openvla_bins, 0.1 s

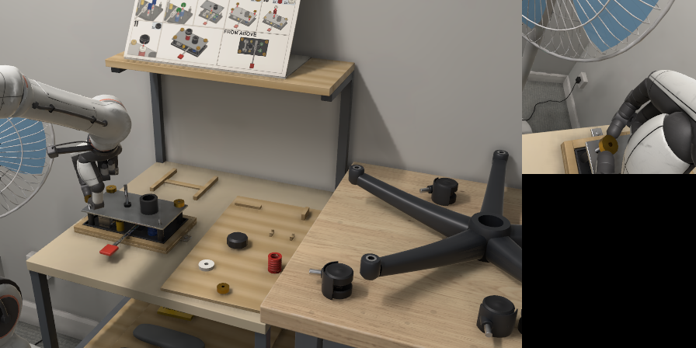R -399 66 1491, -2 88 47, -47 -42 77, 10, tips 25 43 154, 25 86 157, 9 64 89, -15 60 80, -31 59 72. Base. Camera 785, 1 -90 -44

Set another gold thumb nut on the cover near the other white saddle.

128 129 128 128 128 128 0 128 128 128 128 128 128 128 128 128 128 128 128 128 128 128 128 128 128
